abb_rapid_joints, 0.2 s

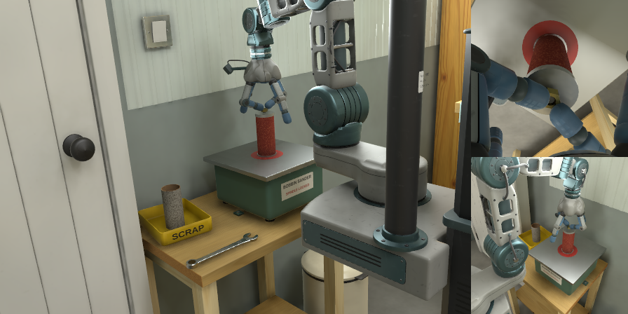R joints 8 1 -5 115 0 70 87, 516 -65 273, 0 0 -100, -8 -100 0, 8, tips 0 -13 127, 103 0 153, 0 14 127, -99 0 155. Torso joints 541. Camera -452 820 566, 75 -59 -30, -64 -77 -8
MoveAbsJ [7.9,0.5,-4.8,114.6,-0.3,70.4,86.7], vmax, fine, tool0;
g_MoveTo 8.4;
Set_thumb [0.0,-13.4,127.4];
Set_index [103.4,0.0,153.2];
Set_middle [0.0,14.0,127.3];
Set_ring [-99.2,0.0,155.5];
Set_torso [541.0];

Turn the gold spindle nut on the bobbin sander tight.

MoveAbsJ [3.6,7.5,-4.4,114.4,-0.4,70.2,110.6], vmax, fine, tool0;
g_MoveTo 0.0;
Set_thumb [0.0,-9.6,124.4];
Set_index [100.7,0.0,154.5];
Set_middle [0.0,8.2,122.5];
Set_ring [-98.3,0.0,156.0];
